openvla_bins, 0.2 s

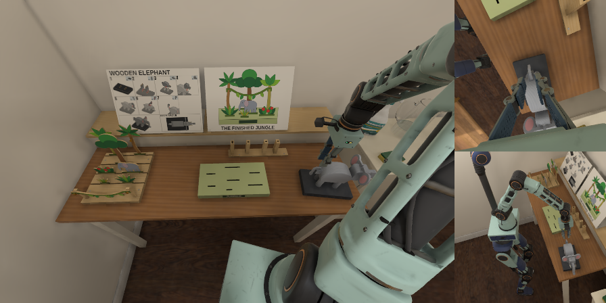R 376 30 677, 1 62 78, 10 -78 62, 23. Base. Camera 746, 0 -63 -78

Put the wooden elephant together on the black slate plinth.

139 119 105 127 128 128 116 128 128 128
